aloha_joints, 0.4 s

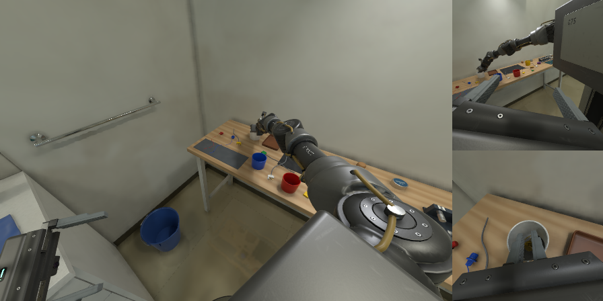R joints 77 43 -114 22 -19 2 -58, 737 -736 64, 66 -43 -62, -55 -84 0, 16. L joints 35 37 -14 133 -64 31 -124, 346 90 286, -24 -97 -9, -91 26 -32, 110. Torso joints 700. Camera 121 -49 607, 64 -45 -63, -58 -82 0
[0.605, 0.643, -0.239, 2.325, -1.114, 0.532, -2.169, 1.00, 1.352, 0.747, -1.996, 0.387, -0.339, 0.027, -1.005, 0.15, 0.700]

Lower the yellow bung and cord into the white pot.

[0.611, 0.642, -0.236, 2.328, -1.113, 0.534, -2.160, 1.00, 1.607, 0.931, -2.080, 0.825, -0.460, -0.174, -0.973, 0.64, 0.697]
